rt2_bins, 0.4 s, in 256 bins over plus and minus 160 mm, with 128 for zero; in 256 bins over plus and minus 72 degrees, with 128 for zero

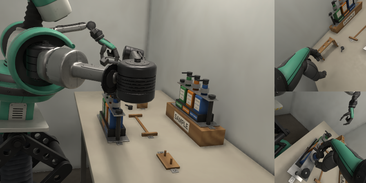R 360 -53 970, 2 4 -100, 7 100 4, 33, tips 15 23 124, 24 71 126, 6 71 125, -10 40 62, -21 40 57. L 508 389 1031, 0 0 -100, -91 42 0, 45, tips 15 -17 124, 24 -77 125, 6 -77 126, -10 -40 66, -22 -39 59. Base. Camera -92 -1017 1293, 48 84 -27, 88 -48 6

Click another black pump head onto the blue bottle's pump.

0 128 128 133 126 128 128 165 128 127 128 128 128 128 128 129 128 128 128 130 128 128 129 128 128 128 128 128 128 135 128 128 128 128 128 128 128 128 128 128 128 128 128 128 128 128 128 128
